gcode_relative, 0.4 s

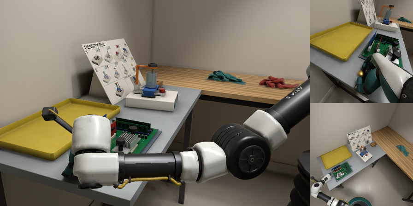R 678 -275 9, 47 -15 -87, -31 -95 0, 19, tips 17 23 107, 17 71 108, 6 44 75, -10 40 66, -21 39 60. Base. Camera 543 307 396, -12 -94 -33, -99 11 4

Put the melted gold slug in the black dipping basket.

G91 G1 X2.1 Y-1.1 Z-4.7 A0.0 B0.0 C0.0 S19.4
